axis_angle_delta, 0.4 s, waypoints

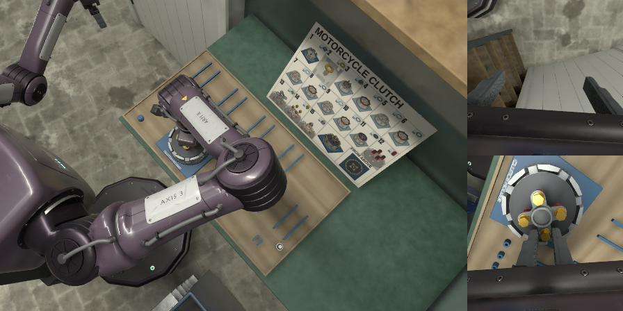R 404 -144 111, 0 0 -100, 90 43 0, 19. L 545 370 127, 0 1 -100, 50 87 0, 110. Base. Camera 221 -412 1056, 21 15 -97, 60 -80 1

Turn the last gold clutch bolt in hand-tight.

right position: 0.0 0.0 0.0; rotation: -0.01 0.00 1.00 11.4; gripper: 0.0
left position: 0.0 -0.1 0.0; rotation: -0.43 0.35 0.83 0.5
base: 0.0 0.0 0.0
